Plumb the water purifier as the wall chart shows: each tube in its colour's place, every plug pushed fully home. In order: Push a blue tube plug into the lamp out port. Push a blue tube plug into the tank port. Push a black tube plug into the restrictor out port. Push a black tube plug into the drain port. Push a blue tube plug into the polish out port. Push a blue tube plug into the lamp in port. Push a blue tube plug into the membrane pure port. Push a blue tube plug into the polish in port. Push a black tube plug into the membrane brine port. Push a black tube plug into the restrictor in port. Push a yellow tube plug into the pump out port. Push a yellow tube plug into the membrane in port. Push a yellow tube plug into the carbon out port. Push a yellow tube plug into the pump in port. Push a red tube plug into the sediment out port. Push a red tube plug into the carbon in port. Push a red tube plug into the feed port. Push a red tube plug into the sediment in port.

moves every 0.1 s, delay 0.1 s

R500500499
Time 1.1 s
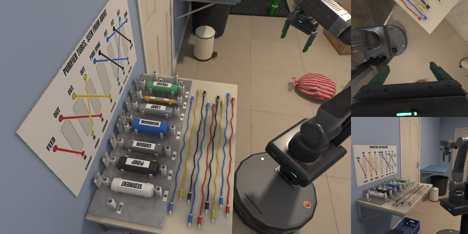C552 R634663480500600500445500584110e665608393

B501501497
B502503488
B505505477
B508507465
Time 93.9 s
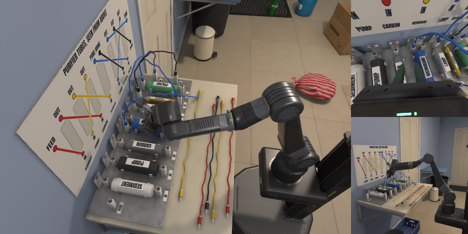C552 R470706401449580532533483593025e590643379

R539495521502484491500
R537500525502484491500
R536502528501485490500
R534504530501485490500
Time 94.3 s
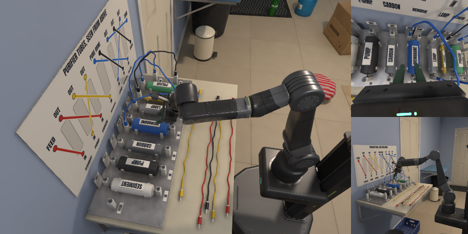C552 R486703409454586522506478597025e603636384

R533505530502484491500
R532505531502484491500
R531506532502484490500
R529507534502484490500
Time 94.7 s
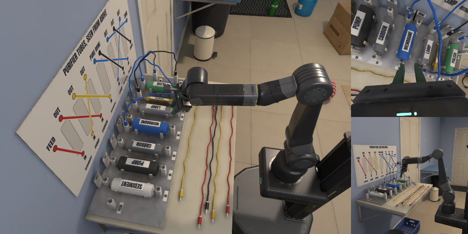C552 R501706423462591514480477595025e610634389

R528508535502484491500
R527509535502484491500
R525510536502484491500
R523511537502484491500
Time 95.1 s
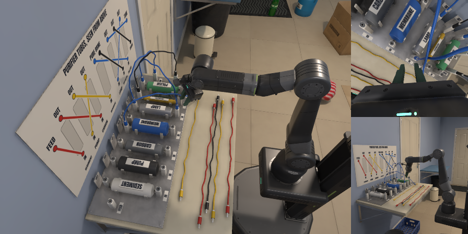C552 R513710438472596508454480586025e611634394

R522512537502484491500
R520513537502485491500
R519515538502485490500
R519517537502484490500
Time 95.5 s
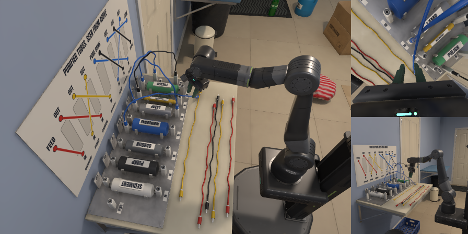C552 R523715454484599505432486572025e606636401

R518520535502484491500
R516523531502485492500
R513526526502486492500
R509525516501490494500
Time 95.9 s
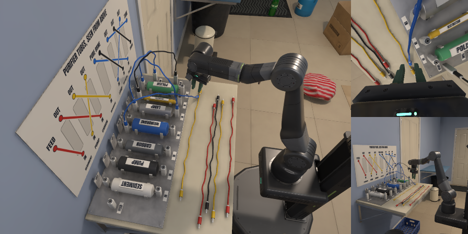C552 R530724470497600504415495553025e600641409

R505521507501494497500
R503511502
R501503500
R501500499500500500500
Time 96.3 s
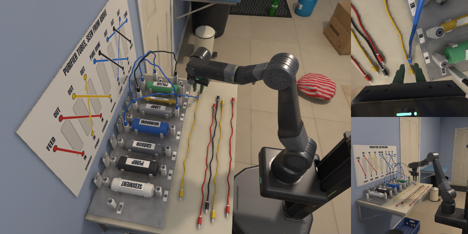C552 R533733475502600506410500543025e596644413

hold
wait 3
R500499498
hold
hold
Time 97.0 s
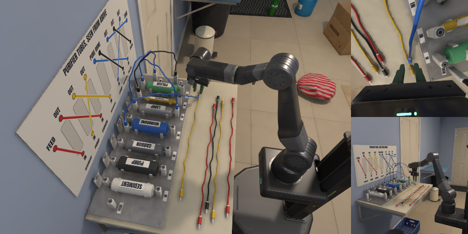C552 R533734475502600505410500543025e596644413

hold
B500497500
B500489500
R501499500 B500478500
B499466500
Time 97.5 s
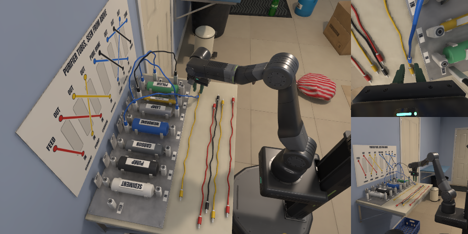C552 R533733476502600506410500543025e596644415

B499456500
B499448500
B500441500
B499437499
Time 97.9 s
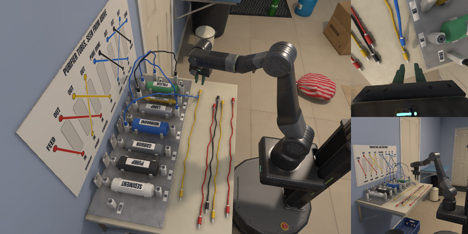C552 R536733494502600506410500543025e600644433

B499436499
B499437500
B499440500
B499445500
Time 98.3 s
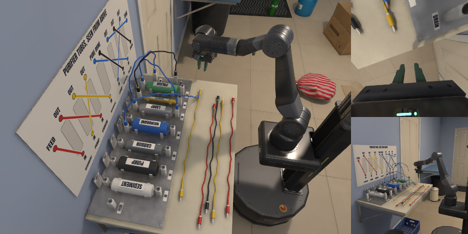C552 R542733523502600505410500544025e605644460

B500453500
B500462500
B500472500
B500483500
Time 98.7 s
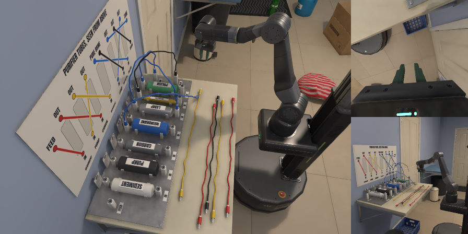C552 R546733544502600505410500544025e609644481

hold
hold
R490497497498506504500 B500500500
R479495496495512508500
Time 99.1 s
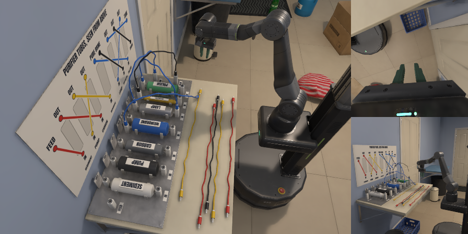C552 R546733547502600505410500544025e610644485

R475495496493515509500
R474494495493515509500
R474494494494514509500
R475494494494514510500
